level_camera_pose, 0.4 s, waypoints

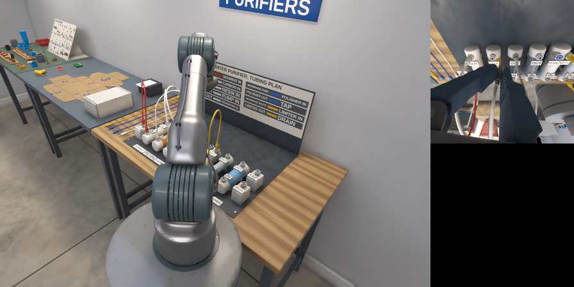R -105 547 1067, -26 93 -24, 52 -8 -85, 12. Base. Camera 727, 2 57 82, 100 -4 0
R474637517474593476552492415012 B500500500

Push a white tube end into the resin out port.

R463647515457583466557496418000 B501499500
